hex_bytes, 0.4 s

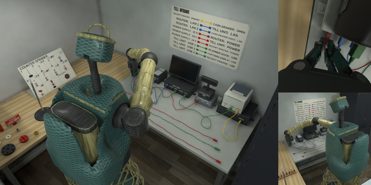R -75 1276 1754, 10 99 4, 77 -5 -64, 11. Base. Camera 1314, -2 65 76, 100 3 0

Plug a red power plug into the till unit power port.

87680180A800800800FFF800800800
